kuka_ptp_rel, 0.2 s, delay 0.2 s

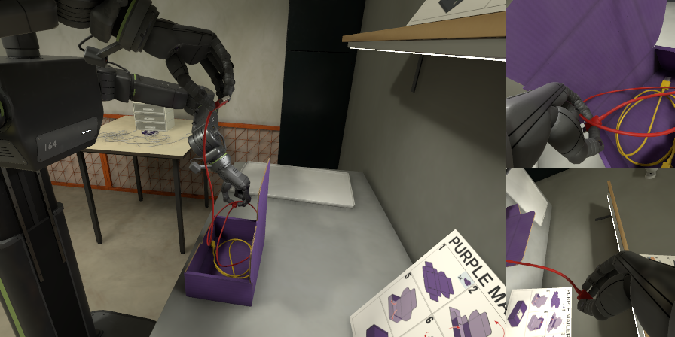R joints 127 60 -103 109 89 -47 -9, 563 -195 1316, 57 -11 -81, 50 83 24, 11, tips 12 25 104, 17 50 105, 4 49 106, -11 44 102, -23 46 92. L joints 75 38 -94 109 38 -69 76, 528 88 968, 0 0 -100, -99 12 0, 4, tips 15 -27 90, 15 -48 92, 5 -38 53, -8 -35 48, -18 -34 44. Torso joints 808. Base. Camera 687 -594 1392, -15 90 -40, 98 18 3

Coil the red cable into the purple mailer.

R: PTP_REL {A1 -0.63, A2 -1.28, A3 -0.16, A4 1.26, A5 -3.70, A6 1.57, A7 1.30}
R: GRIP(0.0)
L: PTP_REL {A1 -1.88, A2 -1.76, A3 -1.49, A4 -3.04, A5 -2.75, A6 1.99, A7 1.67}
L: GRIP(0.0)
